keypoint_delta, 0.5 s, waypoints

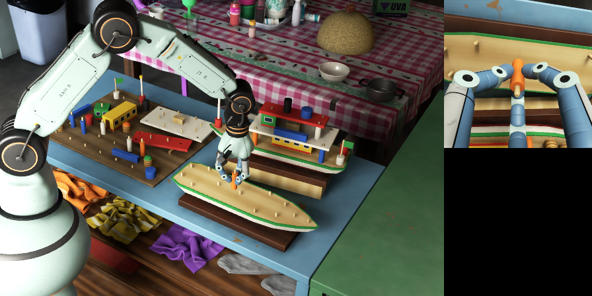R 59 969 1246, -1 100 0, -57 -1 82, 12, tips 0 -14 146, 12 7 146, -12 6 147. Base. Camera 1124, 1 57 82, 100 -3 0

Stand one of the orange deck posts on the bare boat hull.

R549513452494499508508500489t500508496i489493494m510493494 B500500500
